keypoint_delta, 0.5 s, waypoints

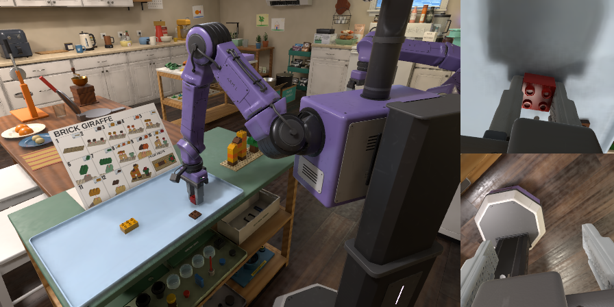R 501 327 1049, 0 100 0, 94 0 33, 94. L -133 598 805, 0 100 0, 71 0 -70, 31. Base. Camera 618, -1 46 89, 100 2 0

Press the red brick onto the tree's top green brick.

L503471505494500507508500493 B500500500
